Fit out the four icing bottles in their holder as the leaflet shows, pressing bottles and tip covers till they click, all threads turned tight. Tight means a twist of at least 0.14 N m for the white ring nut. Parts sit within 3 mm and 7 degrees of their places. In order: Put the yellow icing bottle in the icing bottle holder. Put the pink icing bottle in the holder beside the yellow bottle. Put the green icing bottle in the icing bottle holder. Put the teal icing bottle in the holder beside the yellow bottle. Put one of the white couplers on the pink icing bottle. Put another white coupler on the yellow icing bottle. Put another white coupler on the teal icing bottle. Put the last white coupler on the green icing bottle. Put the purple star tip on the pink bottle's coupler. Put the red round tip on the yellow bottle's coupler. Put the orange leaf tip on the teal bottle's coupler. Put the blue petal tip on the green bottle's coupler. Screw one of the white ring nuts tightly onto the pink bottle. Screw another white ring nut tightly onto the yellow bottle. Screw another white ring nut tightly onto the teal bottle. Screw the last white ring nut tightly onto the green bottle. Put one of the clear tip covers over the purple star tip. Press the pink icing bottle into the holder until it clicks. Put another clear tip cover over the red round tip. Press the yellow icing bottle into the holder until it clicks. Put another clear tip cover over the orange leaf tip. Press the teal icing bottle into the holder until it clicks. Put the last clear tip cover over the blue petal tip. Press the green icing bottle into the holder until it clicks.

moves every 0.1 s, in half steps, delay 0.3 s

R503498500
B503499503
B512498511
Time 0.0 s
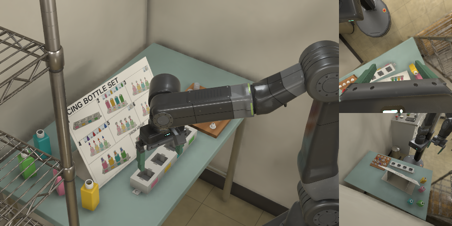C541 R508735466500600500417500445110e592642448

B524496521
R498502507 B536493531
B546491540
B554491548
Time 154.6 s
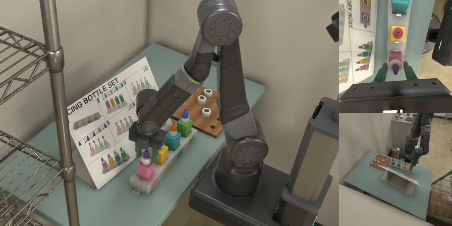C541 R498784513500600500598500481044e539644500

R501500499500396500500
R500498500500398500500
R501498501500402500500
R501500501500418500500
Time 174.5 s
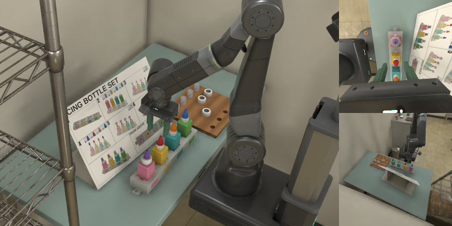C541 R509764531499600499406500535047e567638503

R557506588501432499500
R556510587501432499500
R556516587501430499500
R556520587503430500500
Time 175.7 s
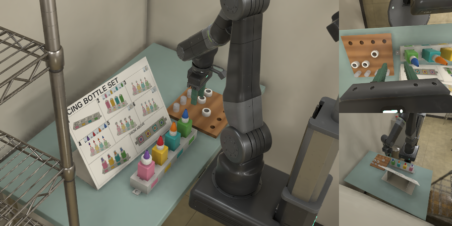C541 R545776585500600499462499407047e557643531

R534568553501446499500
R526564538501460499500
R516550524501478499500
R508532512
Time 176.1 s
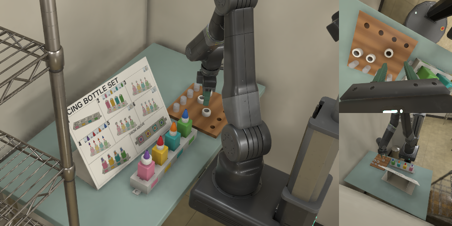C541 R553790599499600499508499400047e554652552

R504514504
R503504500503500500500
hold
hold
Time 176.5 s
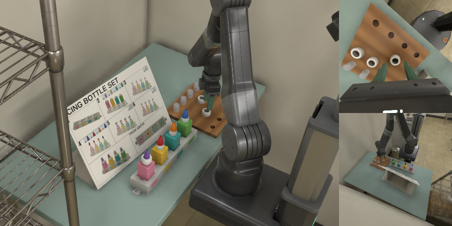C541 R556798603500600499518499402047e553657560

hold
hold
R499498496
hold
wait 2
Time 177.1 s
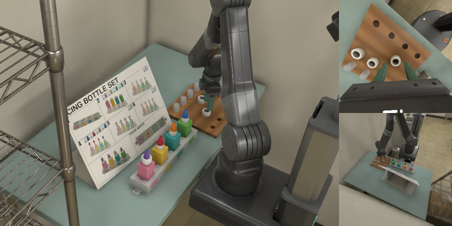C541 R556798603500600500518500402047e553657560

R497512497
R497528497
R497538497
R499538499
R499530499
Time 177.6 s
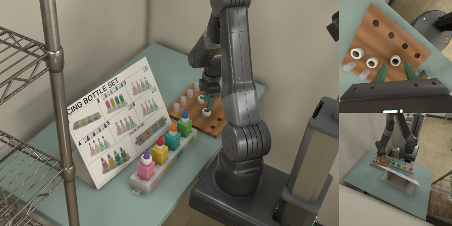C541 R555800603500600500518500402047e552659562

R500522497
hold
R500502497
hold
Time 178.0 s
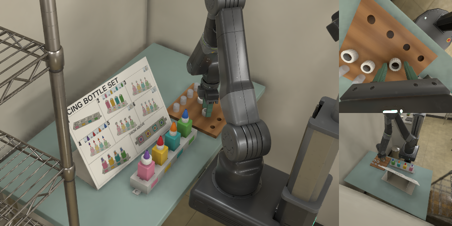C541 R555807603500600500518500402047e550663568

R501500499500500500460
R501498499500500500460
R499498499500500500460
R499498499500500500460
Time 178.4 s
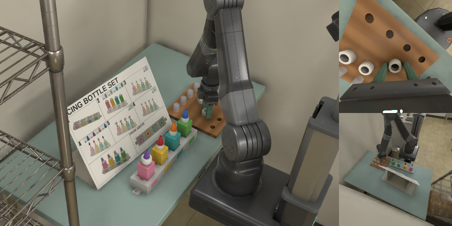C541 R555808603500600500518500402047e550664568

R500500497500500500490
R500498497500500500490
R500498497500500500490
hold
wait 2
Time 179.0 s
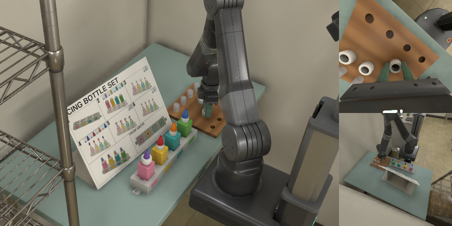C541 R555808603500600500518500402034e550663568

hold
R500484497
R499464496500498500500
R495438488500482500500
R488418481500464500500
R481410466500442500500
R472412453500424500500
R462420440500416500500
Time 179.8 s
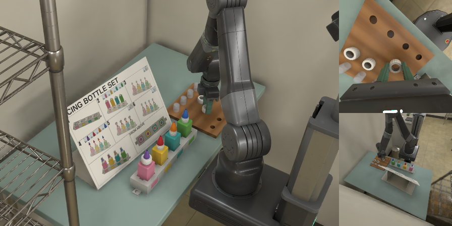C541 R554798601500600500527500404034e553655557

R457432431500414500500
R452442425500414500500
R449452419499416501500
R447460416497416500500
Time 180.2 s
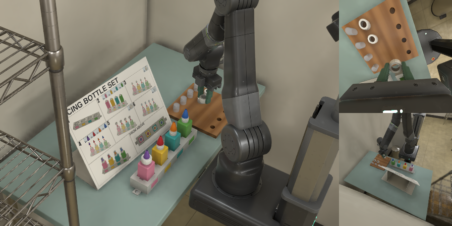C541 R548780591500600501574500433034e556645535

R444468413499416501500
R443474412499414501500
R444480410499414501500
R441488410499416501500
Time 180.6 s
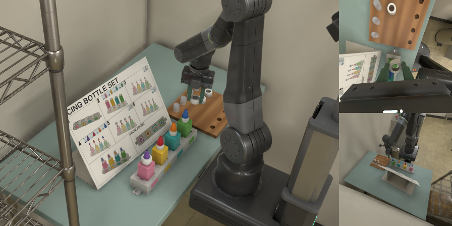C541 R537770574501600501600500490034e560640517

R441494410499416501500
R441500410497414500500
R441506413497418500500
R448514421499434501500
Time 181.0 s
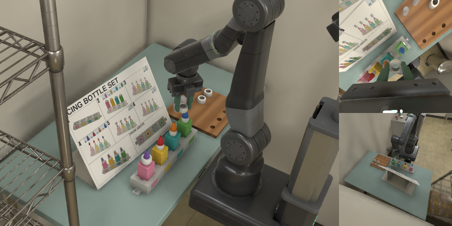C541 R524767554500600501586499551034e565639507

R456520432499454501500
R467522451499476501500
R479518470499492501500
R491510487499498501500
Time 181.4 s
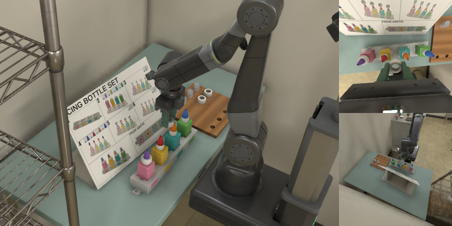C541 R513768537500600501546499589034e562639505

hold
hold
hold
hold
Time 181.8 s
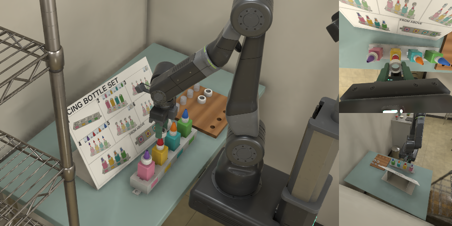C541 R509771531500600500539500592034e559639505

hold
R500502503
hold
R500500500
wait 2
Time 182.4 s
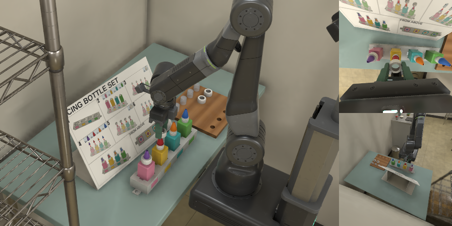C541 R509772532500600500540500592034e558639505

hold
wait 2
R500510500
R499520501
R500530503
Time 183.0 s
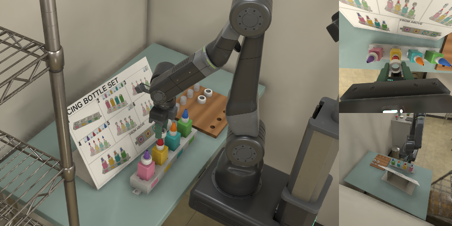C541 R509772531500600500540500592034e559639505

R501536501
R501532499
R500526500
R500520500
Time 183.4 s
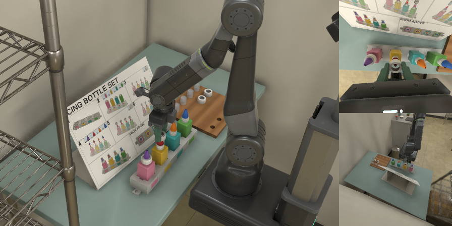C541 R509778532500600500540500592034e551640507

R500516500
R501512499
R503510500
R503510500
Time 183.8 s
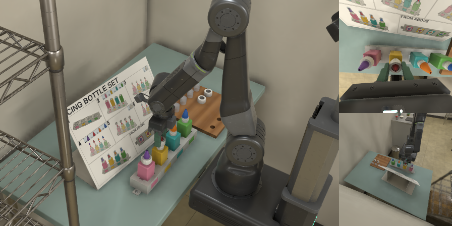C541 R509782532500600500540500592034e545642508

hold
hold
R503512500500522500500
R503512500500548500500
R501510499500574500500
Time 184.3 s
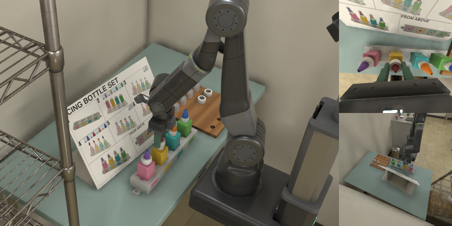C541 R509783532500600500540500592034e545642508

R501510499500594500500
R500504500500602500500
R500502500500606500500
R500502500500606500500
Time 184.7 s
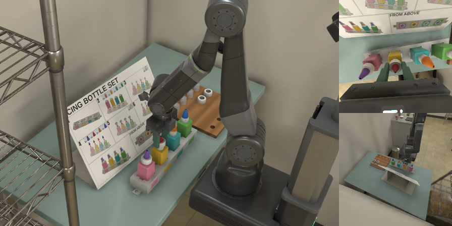C541 R509784532500600500573500568034e544642508

R500502500500606500500
R500502500500604500500
R500502500500604500500
R500504500500606500500
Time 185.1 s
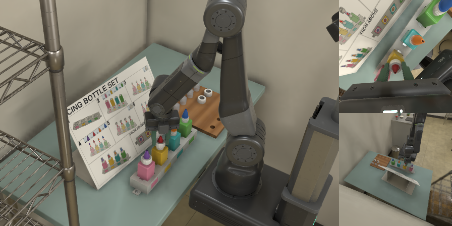C541 R509784532500600500600500497034e543642508

R500504500501606501500
R499502501501606501500
R499502501499604501500
R499502501499604501500
